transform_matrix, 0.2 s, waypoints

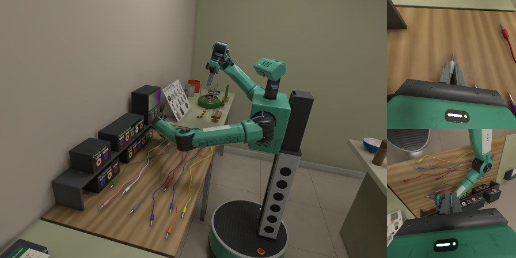R 410 91 453, 15 34 -93, 0 94 35, 5. L 665 -14 16, -18 -69 -70, -97 25 0, 12. Base. Camera 173 1435 785, 20 -89 -42, -96 -25 8
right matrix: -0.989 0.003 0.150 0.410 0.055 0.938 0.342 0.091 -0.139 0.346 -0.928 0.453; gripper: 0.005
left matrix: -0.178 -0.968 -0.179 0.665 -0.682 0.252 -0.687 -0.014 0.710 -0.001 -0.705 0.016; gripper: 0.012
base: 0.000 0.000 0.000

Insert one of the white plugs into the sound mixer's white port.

right matrix: -0.989 0.003 0.150 0.410 0.055 0.938 0.341 0.091 -0.139 0.346 -0.928 0.453; gripper: 0.008
left matrix: -0.172 -0.970 -0.173 0.662 -0.684 0.244 -0.688 -0.014 0.709 0.000 -0.705 0.026; gripper: 0.000
